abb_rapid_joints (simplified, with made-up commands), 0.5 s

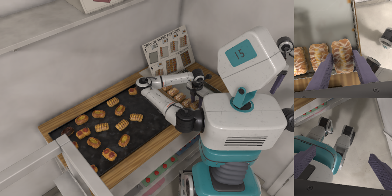R joints 148 52 -102 120 -31 97 -118, 240 -170 315, -14 13 -98, 15 -98 -16, 128. L joints 84 41 -84 123 -97 86 32, 388 99 65, 11 -14 -98, -76 -65 0, 47. Torso joints 313. Base. Camera -651 423 1183, 70 -1 -72, -1 -100 0
T_ROB_R: MoveAbsJ [148.1,51.7,-102.0,120.0,-31.5,97.5,-117.8], v10, fine, tool0;
T_ROB_R: g_MoveTo 128.0;
T_ROB_L: MoveAbsJ [84.4,40.5,-83.5,122.7,-97.2,86.0,32.1], v10, fine, tool0;
T_ROB_L: g_MoveTo 47.5;
Set_torso [313.3];
Set_base [0.0,0.0,0.0];

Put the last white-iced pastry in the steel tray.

T_ROB_L: MoveAbsJ [80.0,40.4,-86.6,122.1,-103.3,82.8,32.3], v80, fine, tool0;
T_ROB_L: g_MoveTo 46.6;
